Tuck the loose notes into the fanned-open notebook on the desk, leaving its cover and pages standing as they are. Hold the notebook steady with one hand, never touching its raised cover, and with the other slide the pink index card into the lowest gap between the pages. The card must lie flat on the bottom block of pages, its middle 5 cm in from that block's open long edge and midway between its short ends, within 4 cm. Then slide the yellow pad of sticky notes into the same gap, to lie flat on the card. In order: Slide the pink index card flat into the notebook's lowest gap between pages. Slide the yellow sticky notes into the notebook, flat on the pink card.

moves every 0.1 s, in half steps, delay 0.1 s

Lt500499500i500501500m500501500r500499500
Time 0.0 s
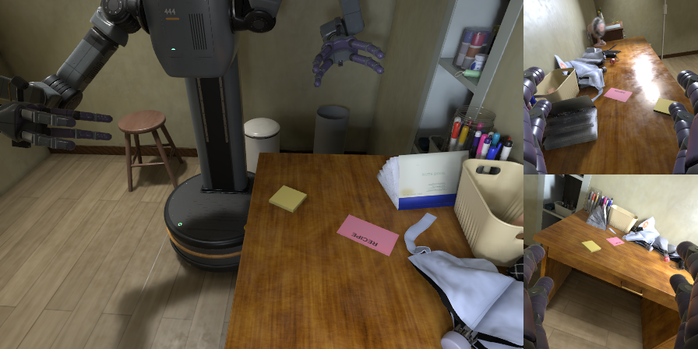C536 R403584401598519502509460409151t522413676i522587676m478587676r478413676e324603503 L558577473501514401402520502151t522588676i522412676m478412676r478588676e527482484

L500500492501502496500t500491500i500509500m500509500r500491500e494492508
L501500475504508491500t500488500i500512500m500512500r500488500e483478519
L500502456508514483500t500489500i500511500m500511500r500489500e469466530
L500502442510518476500t500492500i500511500m500511500r500489500e455466525
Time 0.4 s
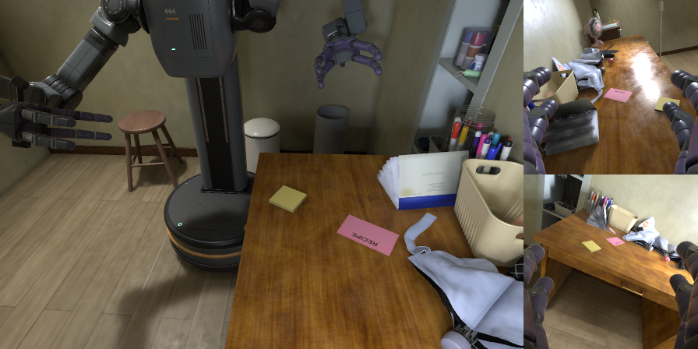C536 R403584401598519502509460409151t522413676i522587676m478587676r478413676e324603503 L558577470499515401403524505140t522580676i522420676m478420676r478580676e525479486

L502502433511520474500t500495500i500511500m500511500r500489500e444480501
L503502429513520471500t500495500i500511500m500511500r500489500e438494480
L502502427513520471500t500494500i500511500m500511500r500489500
L500502427513520471500t500493500i500511500m500511500r500489500
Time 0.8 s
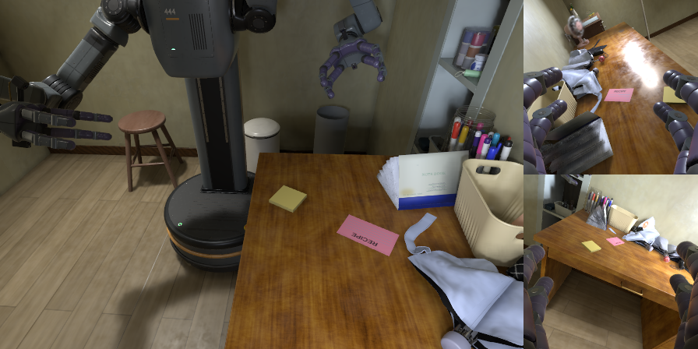C536 R403584401598519502509460409151t522413676i522587676m478587676r478413676e324603503 L558578454487526404413543523116t522570676i522435676m478435676r478565676e515475487

L501502429511520472500t500492500i500511500m500511500r500489500
L501500431511520472500t500492500i500511500m500511500r500489500
L503502431513520471500t500491500i500505500m500505500r500495500e447514475
L501502429513520471500t500491500i500504500m500504500r500496500e450518477
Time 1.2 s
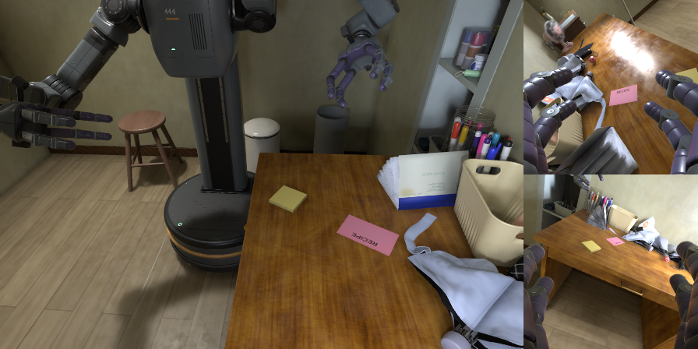C536 R403584401598519502509460409151t522413676i522587676m478587676r478413676e324603503 L558579438479538410429558541094t522560676i522448676m478448676r478552676e502478480

L500502427511520472500t500491500i500502500m500502500e454520476
L501502429511520472500t500499500i500507500m500507500r500493500
L501502429511520472500t500489499i500522497m500522497r500478497
L500502427511520472500t500497500i500504500m500504500r500496500
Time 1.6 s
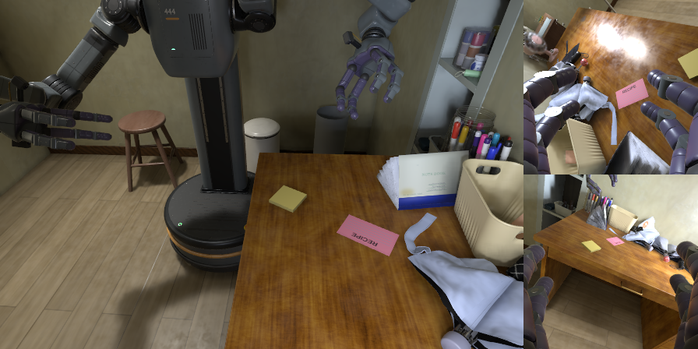C536 R403584401598519502509460409151t522413676i522587676m478587676r478413676e324603503 L558580422474551418451566556081t522553676i522452676m478452676r478548676e492482475

L500504427511520472500t500498500i500495500m500495500r500505500e464528477
L499506430511520472500e467528478
L499506430511518472500e469532478
L500506427511518472500i500497500m500497500r500503500e471534477
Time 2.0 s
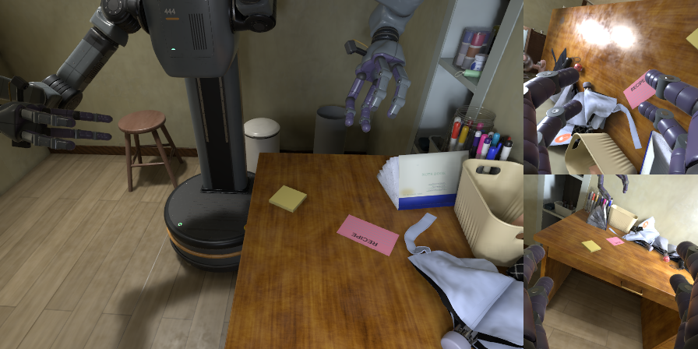C536 R403584401598519502509460409151t522413676i522587676m478587676r478413676e324603503 L558582406474563427476569568077t522549676i522452676m478452676r478548676e484489469

L500508427511520472500e475536476
L498508428510520470500e479538477
L499508430510520470500
L499508430511520472500
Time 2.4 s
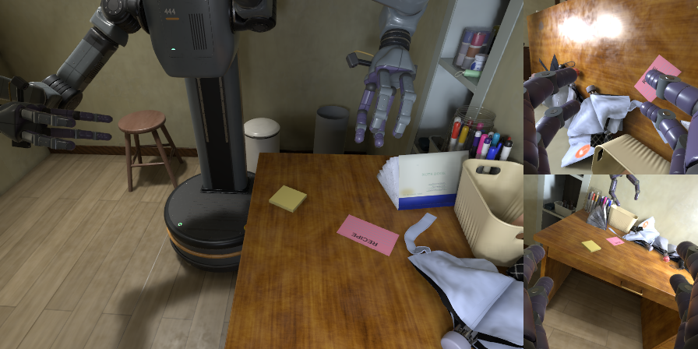C536 R403584401598519502509460409151t522413676i522587676m478587676r478413676e324603503 L558584390478574437502565576079t522549676i522451676m478451676r478549676e479497464

L500508427511520472500
L500510427511520472500e492540479
L498510428511520472500e495538481
L498508428508520471500e497540480
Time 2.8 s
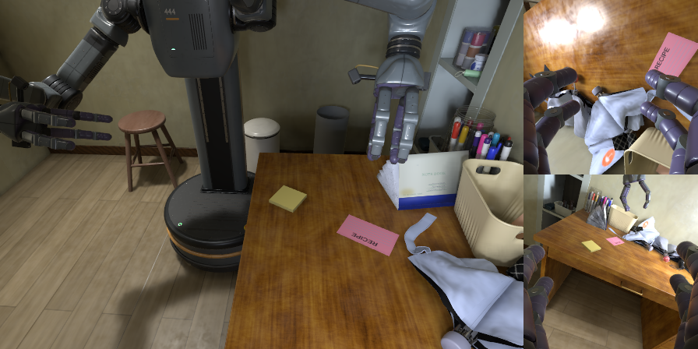C536 R403584401598519502509460409151t522413676i522587676m478587676r478413676e324603503 L558586374485584447528555579079t522549676i522451676m478451676r478549676e477506458

L496508428508520471500e498544480
L497510430511520472500e503546481
L499508438508516475500e508538483
L502506454505512482500
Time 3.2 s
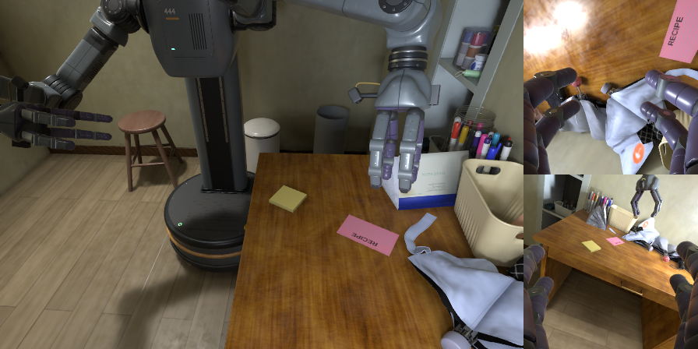C536 R403584401598519502509460409151t522413676i522587676m478587676r478413676e324603503 L558589359496590456551540576079t522549676i522451676m478451676r478549676e477516453

L501502475503508489500
L500500492
hold
hold
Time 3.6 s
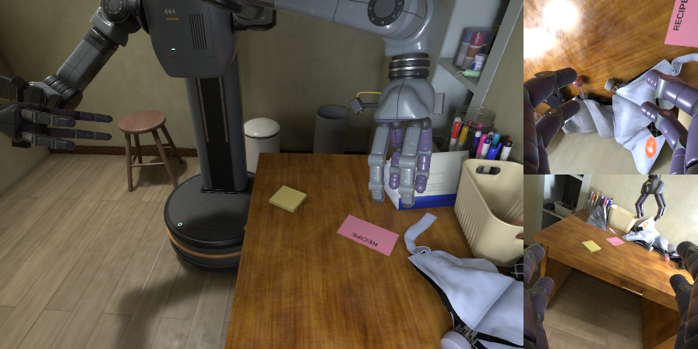C536 R403584401598519502509460409151t522413676i522587676m478587676r478413676e324603503 L558589354500591458557534575079t522549676i522451676m478451676r478549676e479521452

hold
Le495512497
Le490534493
L500500500e489550489
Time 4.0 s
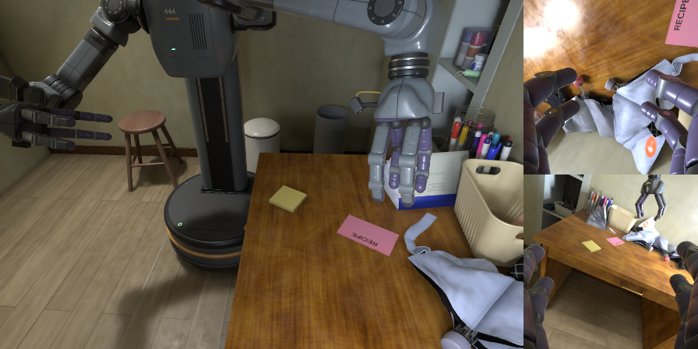C536 R403584401598519502509460409151t522413676i522587676m478587676r478413676e324603503 L558589354500591458557534575079t522549676i522451676m478451676r478549676e478522451

Le489552491
Le493550491
Le494554493
Le500558492
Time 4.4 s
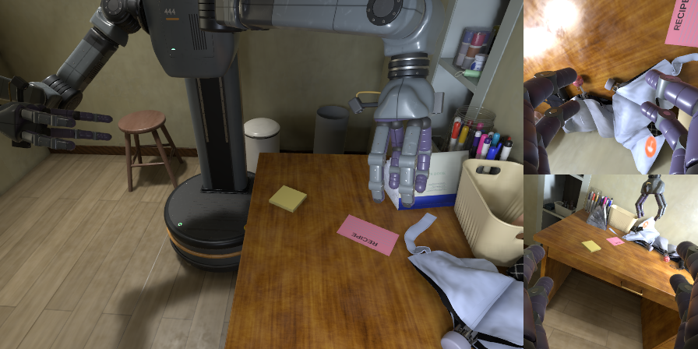C536 R403584401598519502509460409151t522413676i522587676m478587676r478413676e324603503 L558589354501591458557534575079t522549676i522451676m478451676r478549676e476533449

Le501552496
Re499502498 Le505552496
Le507554496
Le510556499
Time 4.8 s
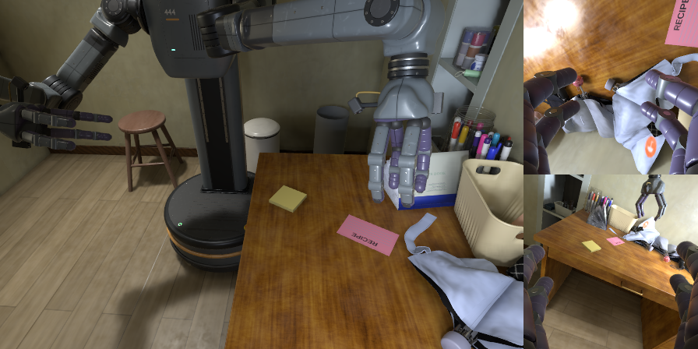C536 R403584401598519502509460409151t522413676i522587676m478587676r478413676e324603503 L558589354501591458557534575079t522549676i522451676m478451676r478549676e476545448

Le513556501
Le517554501
Le519554503
Le522550504
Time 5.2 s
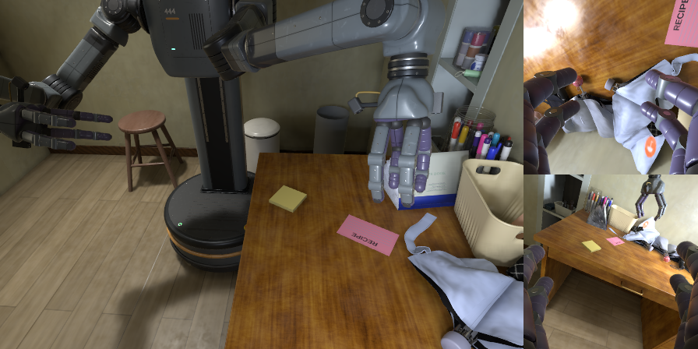C536 R403584401598519502509460409151t522413676i522587676m478587676r478413676e324603503 L558589354501591458557534575079t522549676i522451676m478451676r478549676e479557448

Le524550506
Le529550506
Le531548508
Le534544509
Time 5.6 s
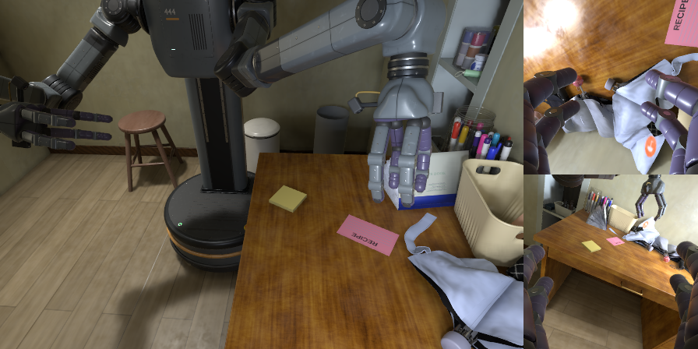C536 R403584401598519502509460409151t522413676i522587676m478587676r478413676e324603503 L558589354501591458557534575079t522549676i522451676m478451676r478549676e485568449

Le536542511
Le541544513
Le544542515
Le546538516
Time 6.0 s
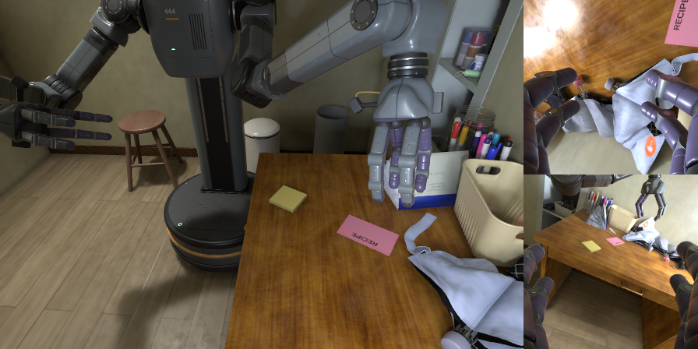C536 R403584401598519502509460409151t522413676i522587676m478587676r478413676e324603503 L558589354501591458557534575079t522549676i522451676m478451676r478549676e493578451

Le546534516
Le549530517
Le551528519
Le553524520
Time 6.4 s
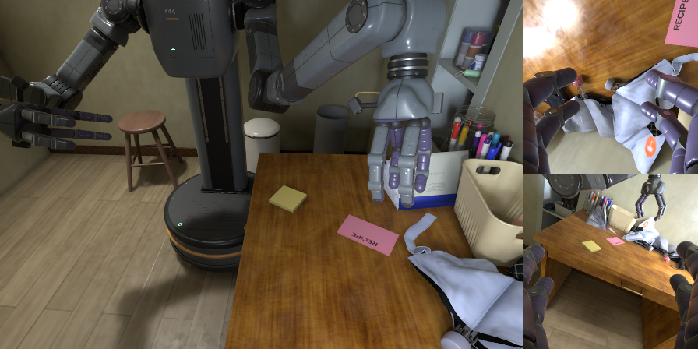C536 R403584401598518502509460409151t522413676i522587676m478587676r478413676e324603503 L558589354501591458557534575079t522549676i522451676m478451676r478549676e503586455

Le549520519
hold
hold
hold
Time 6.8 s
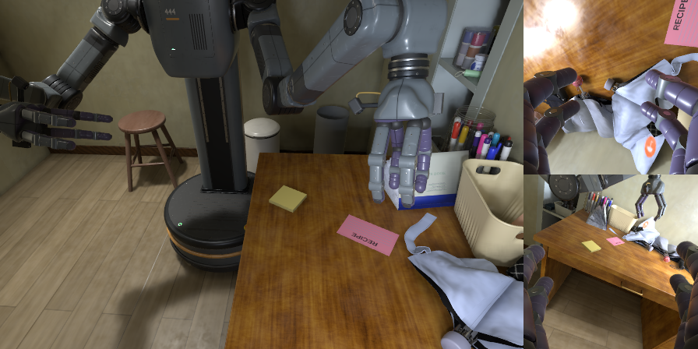C536 R403584401598519502509460409151t522413676i522587676m478587676r478413676e324603503 L558589354501591458557534575079t522549676i522451676m478451676r478549676e513590458

hold
hold
L500498500
L499494498
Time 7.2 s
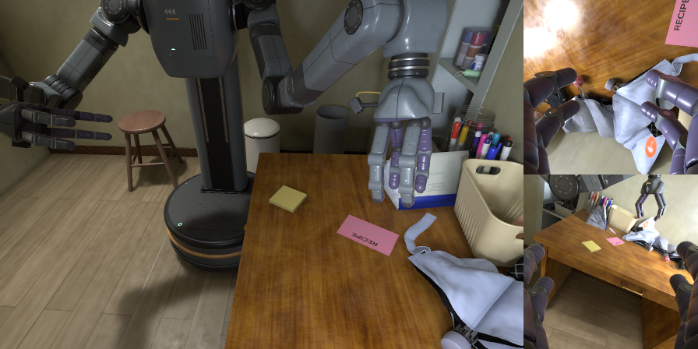C536 R403584401598519502509460409151t522413676i522587676m478587676r478413676e324603503 L558589354500591458557534575079t522549676i522451676m478451676r478549676e512590458

L499484496498500499500e511498501
L498470494495502497500e519496503
L498458492493502498500e523490502
L493446490493502498500e527484501
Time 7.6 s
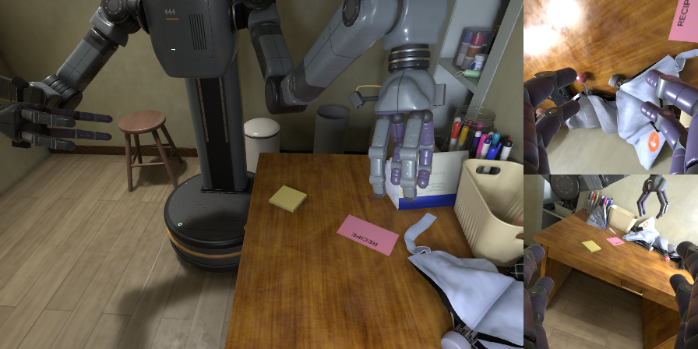C536 R403584401598518502509460409151t522413676i522587676m478587676r478413676e324603503 L558586353501590456558535574079t522549676i522451676m478451676r478549676e515589458

L491440490491504496500e531482500
L487434489491506496500e535480500
L483430490493506496500e542474501
L482430495493506496500e547472503
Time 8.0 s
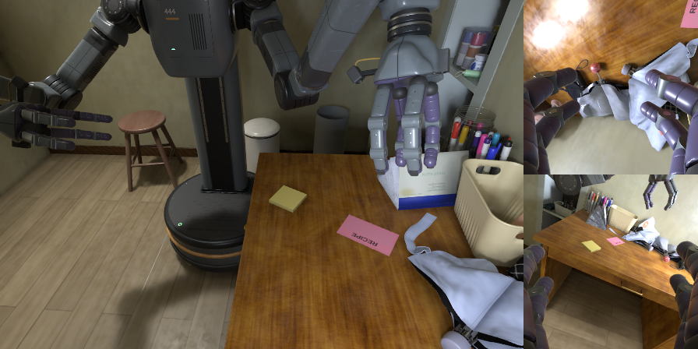C536 R403584401598518502509460409151t522413676i522587676m478587676r478413676e324603503 L556573350502587451561538570079t522549676i522451676m478451676r478549676e521585458

L479436498495508495500e550470509
L473442501497508497500e553466510
L473452506499508496500e553466512
L472464510501508498500e557466517
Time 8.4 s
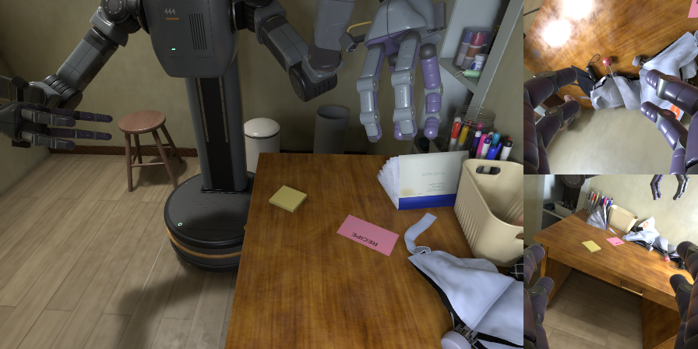C536 R403584401598519502509460409151t522413676i522587676m478587676r478413676e324603503 L550557350504585448566537565079t522549676i522451676m478451676r478549676e532578459

L473478516506506498500e558464521
L479492521510506497500e557464525
L484506525512504499500e556466530
L490520530516502500500e555464532
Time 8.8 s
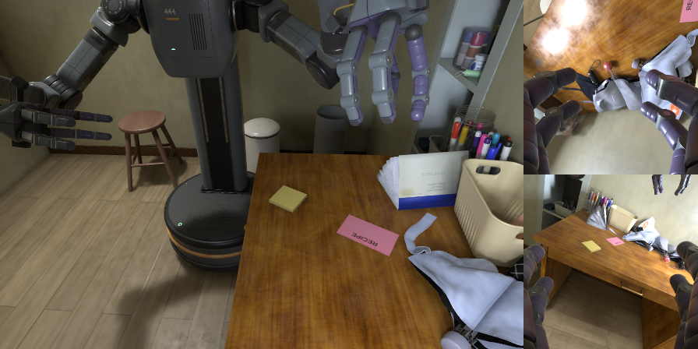C536 R403584401598518502509460409151t522413676i522587676m478587676r478413676e324603503 L545554353505588452570531564079t522549676i522451676m478451676r478549676e544570464

L496532537519500501500e553464533
L503542541521498502500e550468538
L511550545522496504500e548468538
L516554550524494504500e544470539
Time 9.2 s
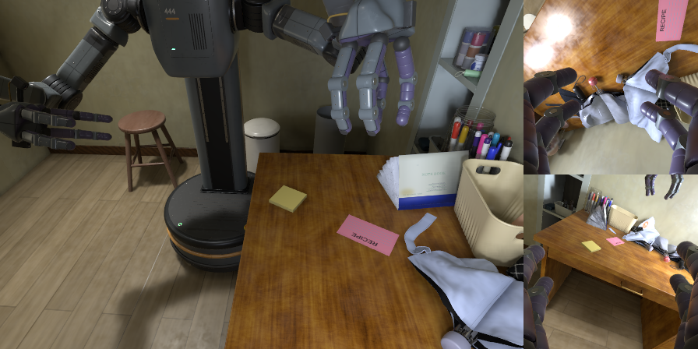C536 R403584401598518502509460409151t522413676i522587676m478587676r478413676e324603503 L544562362505594466569521569079t522549676i522451676m478451676r478549676e556562471

L518554551524492506500e537474537
L519552553524492506500e533476536
L521550552523492506500e528482534
L520548548521490507500e524488533
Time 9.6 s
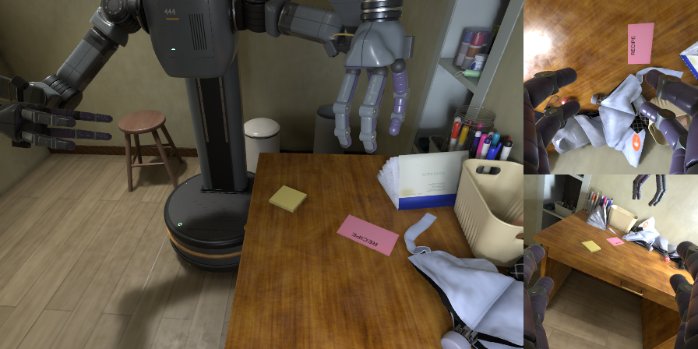C536 R403584401598518502509460409151t522413676i522587676m478587676r478413676e324603503 L548574374504599483564510576079t522549676i522451676m478451676r478549676e565556480

L519542545518490505500e520488526
L517534539516492504500e518490526
L513526532514494504500e514488521
L509520524509496504500
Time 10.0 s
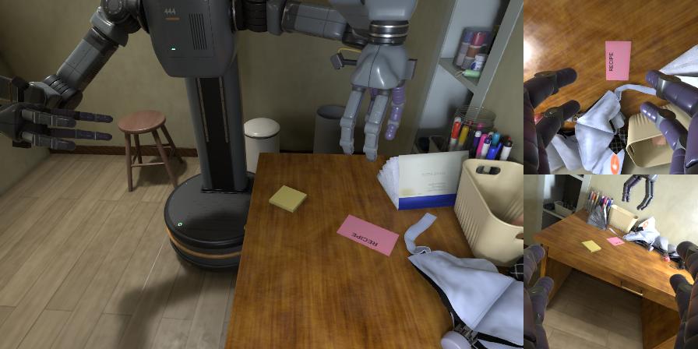C536 R403584401598519502509460409151t522413676i522587676m478587676r478413676e324603503 L552583384501600496558503581079t522549676i522451676m478451676r478549676e570554487

L506512515507498502500
L502504508
hold
hold
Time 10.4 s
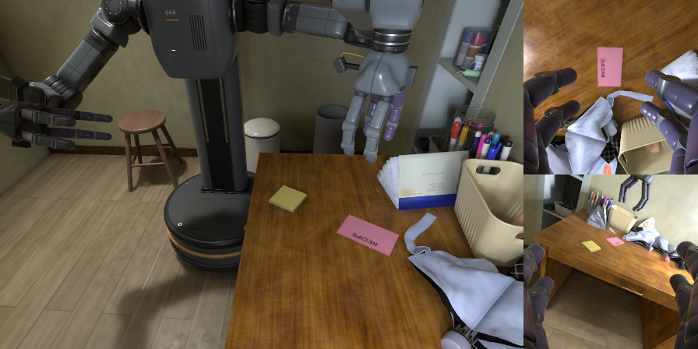C536 R403584401598519502509460409151t522413676i522587676m478587676r478413676e323603503 L553585387500600500557500582079t522549676i522451676m478451676r478549676e571553488

Re501496502 L500500500e501498502
R500504500 L500504500e501502504
R500514500e500512500 L500514500e501512502
R500528500e500528500 L500528500e500528500
R500538500e500538500 L500538500e500540500
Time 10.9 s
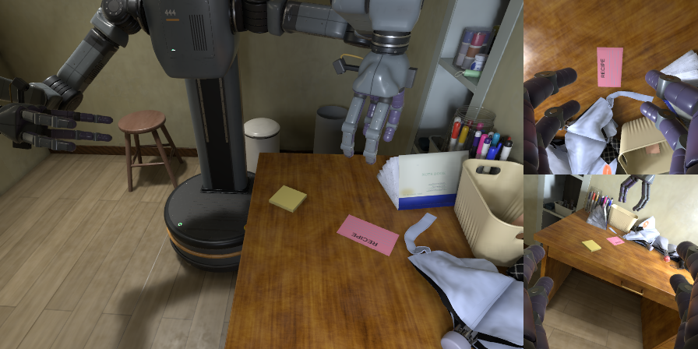C536 R403585401598519502509460409151t522413676i522587676m478587676r478413676e324604503 L553586387500600500557500582079t522549676i522451676m478451676r478549676e572554489

R500548500e501544502 L500548500e501544502
R500552500e503546503 L500554500e501544504
R500546500e502542501 L500546500e501542502
R500536500e500538500 L500536500e500540500
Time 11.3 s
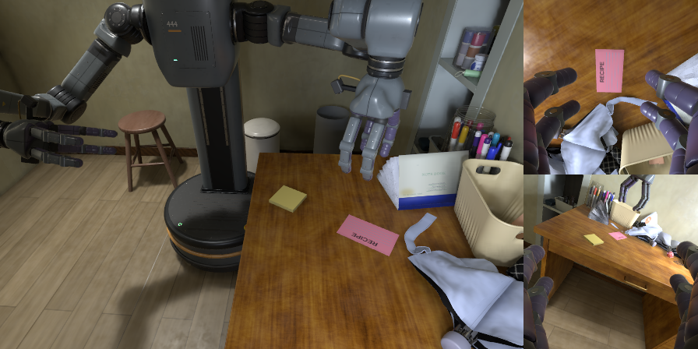C536 R403596401598519502509460409151t522413676i522587676m478587676r478413676e324614503 L553597387500600500557500582079t522549676i522451676m478451676r478549676e572563489

R501536502e498538501 L500534500e500538500
R501538502e500540500 L500538500e500540500
R500540500e500540500 L500540500e500540500
R500538500e500540500 L500538500e500540500
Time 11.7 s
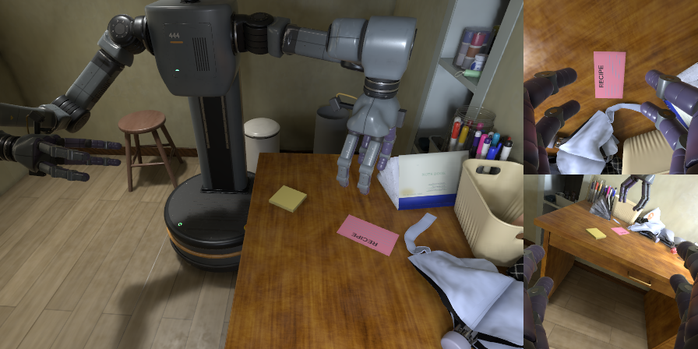C536 R403603401598519502509460409151t522413676i522587676m478587676r478413676e324622503 L553605387500600500557500582079t522549676i522451676m478451676r478549676e572572489

R500538500e500540500 L500538500e500540500
R500540500e500540500 L498540501e500540500
R500540500e500540500 L498540501e501540502
R500536500e500540500 L500536500e500540500
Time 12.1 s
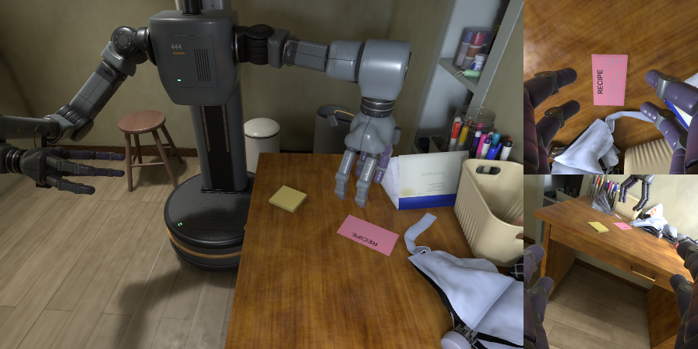C536 R403613401598519502509460409151t522413676i522587676m478587676r478413676e324631503 L553615387500600500557500582079t522549676i522451676m478451676r478549676e572581489

R500528500e499538498 L500528500e499538498
R500516500e497524497 L500516500e499526498
Re498508499
hold
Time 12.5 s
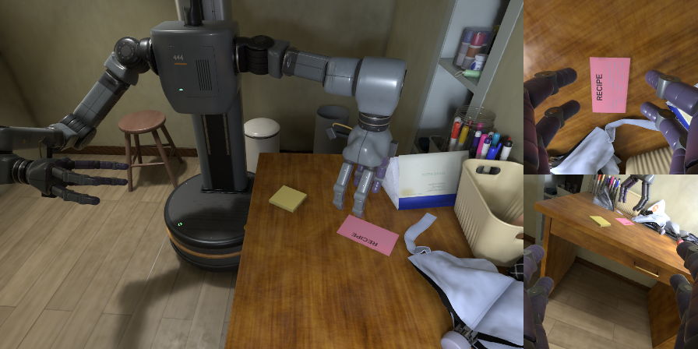C536 R403620401598518502509460409151t522413676i522587676m478587676r478413676e324639503 L553621387500600500557500582079t522549676i522451676m478451676r478549676e571589489

R499500502 L501500502
hold
hold
Rt500500499i500497500r500503500
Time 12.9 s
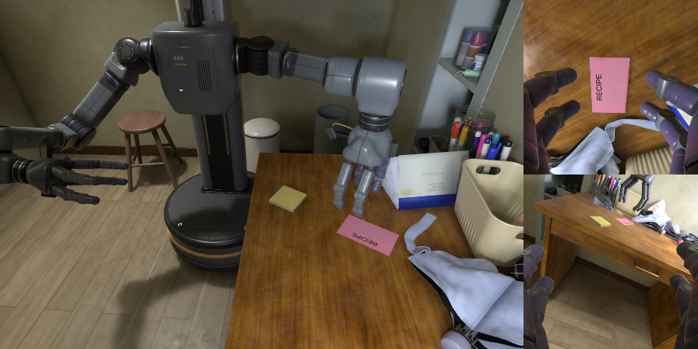C536 R403620401598518502509460409151t522413676i522587676m478587676r478413676e323639503 L553621387500600500557500582079t522549676i522451676m478451676r478549676e571589489

R500500500t500516505i500483505r500517505
Rt500527508i500483505r500517505
Rt500527507i500483504r500517504
Rt500530504i500483503r500517503
Rt500534499i500483502r500517502
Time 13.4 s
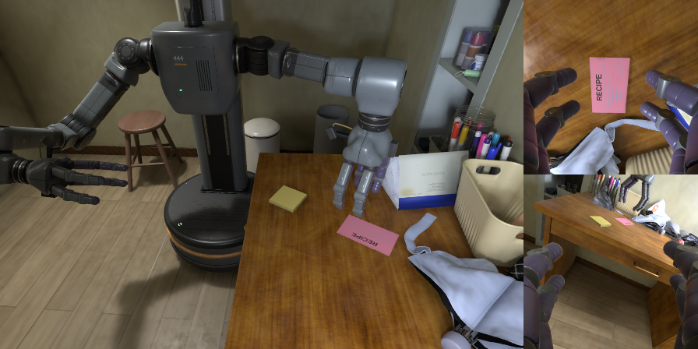C536 R403620401598519502509460409116t522436683i522571681m478587676r478429681e323639503 L553621387500600500557500582079t522549676i522451676m478451676r478549676e571589489

Rt500534496i500483502r500517502
Rt500534492i500483501r500517501
Rt500532488i500483500r500517500
Rt500530485i500483499r500517499
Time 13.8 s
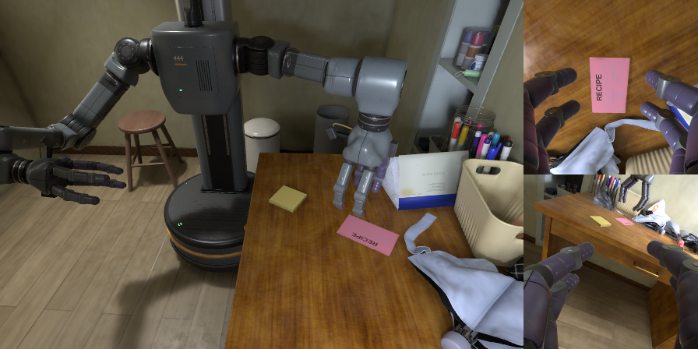C536 R403620401598519502509460409056t522476680i522551683m478587676r478449683e323639503 L553621387500600500557500582079t522549676i522451676m478451676r478549676e571589489

Rt500528483i500483499r500517499
Rt500526480i500483498r500517498
Rt500523478i500483497r500517497 L500504500
Rt500520476i500483496r500517496 L500526500
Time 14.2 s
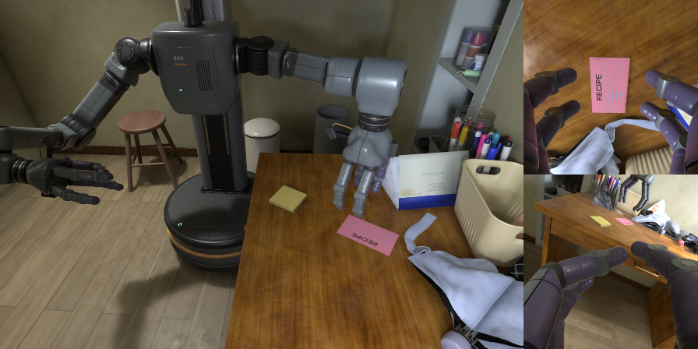C536 R403620401598519502509460409000t522514660i522531682m478587676r478469682e323639503 L553621387500600500557500582079t522549676i522451676m478451676r478549676e571589489

Rt500514480i500484495r500516495 L499552498500498500500
Rt500510486i500484495r500516495 L499568498
Rt500508484r500516494 L499572498
Rt500506491i500484495r500515493 L499562498
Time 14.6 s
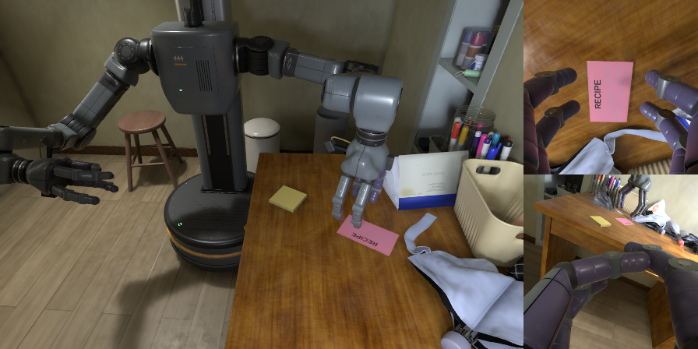C536 R403620401598519502509460409000t522528645i522526680m478587676r478488677e323639503 L553631387500600500556500583079t522549676i522451676m478451676r478549676e572591490

Rt500505492i500484495r500515492 L500548500
Rt500505492i500484495r500514492 L501530502
Ri500484495r500514491 L500516500
Ri500484495r500513491 L500508500
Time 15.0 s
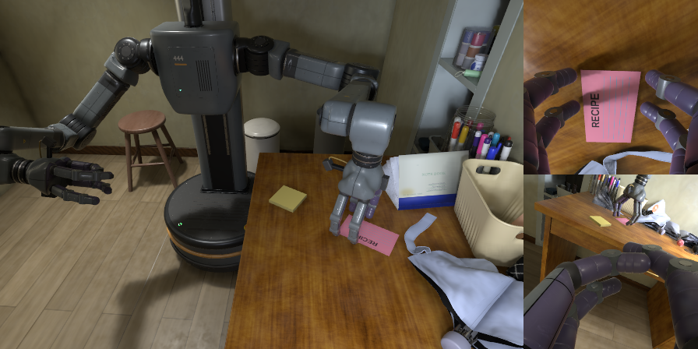C536 R403620401598519502509460409000t522527643i522524678m478587676r478506668e323639503 L553642386500600500556500583079t522549676i522451676m478451676r478549676e573593492

Rt500506491i500484495r500510492
Rt500506491i500484495r500507493
Rt500506491i500484495r500504495
Rt500506491i500484495r500503495 Lm500499500
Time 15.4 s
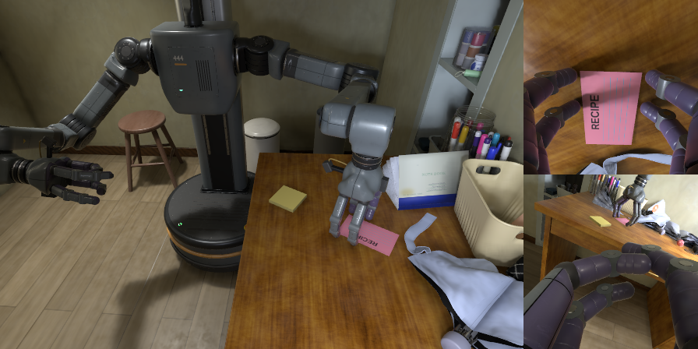C536 R403620401598518502509460409000t522527641i522523677m478587676r478519659e323639503 L553643386500600500556500583079t522549676i522451676m478451676r478549676e573593492

Rt500506490i500484495r500502495 L500504500i500499500
Rt500506490i500484495r500502495
Rt500506490i500484495r500502495 L500506500r500501500
Rt500507489i500484494r500502495
Rr500502495
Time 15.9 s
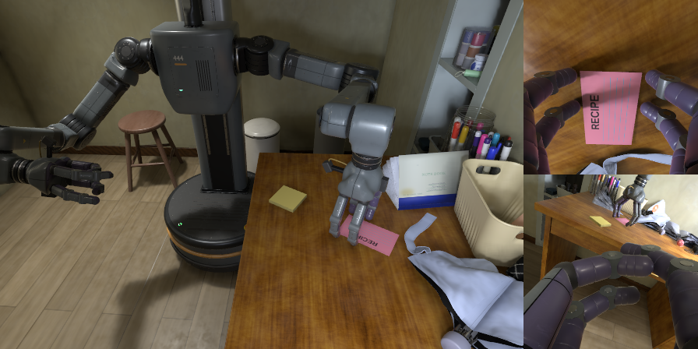C536 R403620401598518502509460409000t522528637i522521676m478587676r478524650e323639503 L553643386500600500556500583079t522549676i522451676m478451676r478549676e573593492

Rt500505491r500502495
Ri500485494r500501495 Lt500496500i500504501m500504501r500496501
Ri500485494r500501495 L500504500t500488499i500512500m500512500r500488500
Rt500505492i500485494r500501495 Lt500488500
Rt500505491i500485494r500501495 Lt500488500i500512500m500512500r500488500
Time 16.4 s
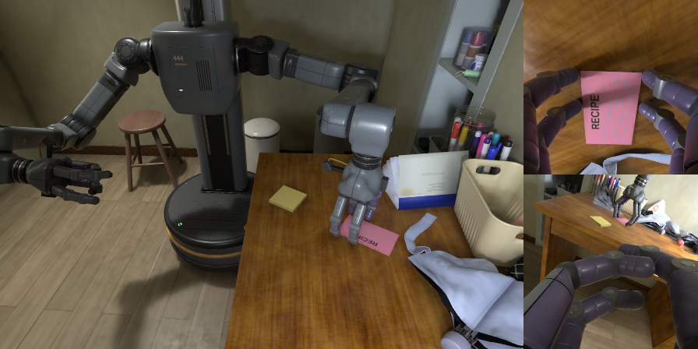C536 R403620401598518502509460409000t522528634i522518673m478587676r478526643e323639503 L553643386500600500556500583073t522545676i522453676m478453676r478547676e573593492

Rt500505491i500485494r500501495 Lt500499500i500502500m500501500r500498500
Rt500506490i500485494r500501495 Lt500496499i500506499m500506499r500494499
Ri500485494r500501495 Lt500493498i500511498m500511498r500490498
Ri500486494r500500495
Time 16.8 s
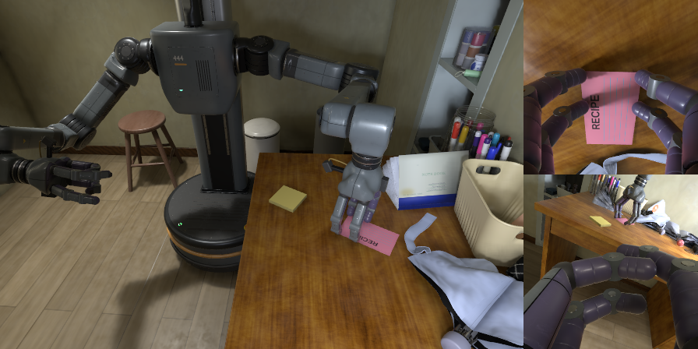C536 R403620401598518502509460409000t522529631i522516671m478587676r478527636e323639503 L553643386500600500556500583053t522536675i522463675m478463676r478537675e573593492

Ri500486493r500500495 Lt500494499
Ri500486493r500500495
Ri500486493r500500495
Ri500486493r500500495
Ri500486493r500500495
R502500501i500486493r500500495
R514498504502500499500i500486493r500500495 L501500502
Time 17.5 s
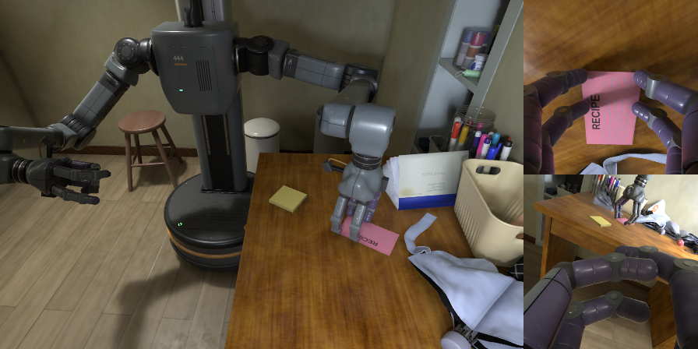C536 R403620401598518502509460409000t522529630i522513667m478587676r478527626e323639503 L553643386500600500556500583052t522535675i522464676m478464676r478537675e573593492

R528498511504500499500i500486493r500499495 L501494502
R554496522506500500500i500487493r500499495 L501478502498502499500
R576494535510500499500i500487493r500499496 L501458504
R589492542512500499500i500487493 L503436512493504496500
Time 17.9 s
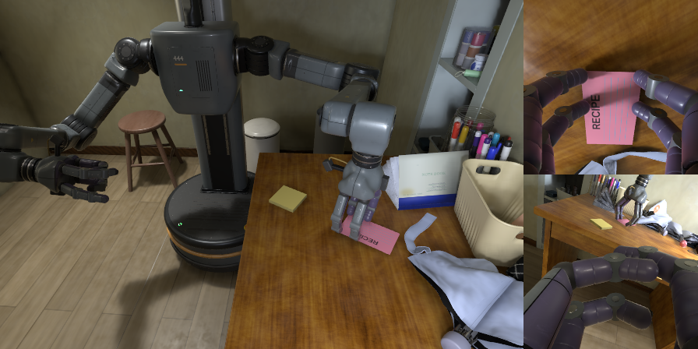C536 R409619403598518502509462408000t522529629i522512664m478587676r478527620e324640504 L553641386500600499557500582052t522535676i522464676m478464676r478538675e573593492

R592492540512500499500i500487493 L505424517486510494500
R594492540510500499500i500487493r500500499 L509416531479514491500
R594494540510500499500i500487493 L514416544476516488500
R594494540512500499500i500487493 L518420555479518485500
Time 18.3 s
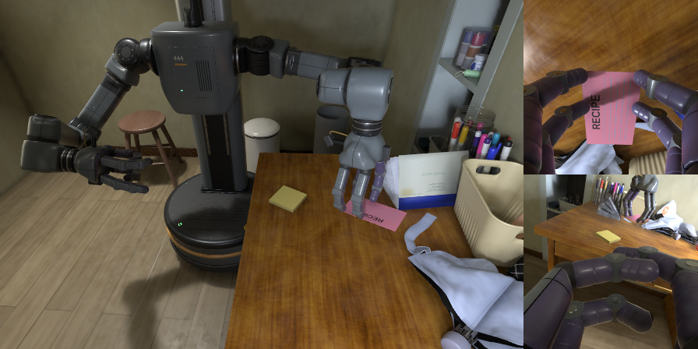C536 R430618412598518504509471405000t522530628i522511662m478587676r478526617e327643504 L555625390505599489562506578052t522535676i522464676m478464676r478538675e577589499

R594494540512500499500i500487493 L522426564484518486500
R594494538510500499500i500487493 L529436573488518487500
R596496539510500499500i500487492 L533444580495518489500
R596496539512500499500 L534454584504518491500
